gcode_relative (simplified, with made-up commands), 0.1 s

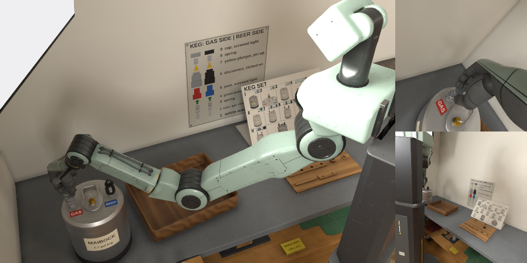R 734 383 1081, -1 1 -100, 100 3 -1, 19, tips 19 35 149, 31 74 150, 8 74 149, -13 51 68. Base. Camera -234 819 2115, 51 -58 -64, -76 -64 -3

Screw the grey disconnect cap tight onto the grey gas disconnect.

G91 G1 X0.0 Y0.0 Z0.0 A-0.4 B-0.3 C-8.5 S4.5
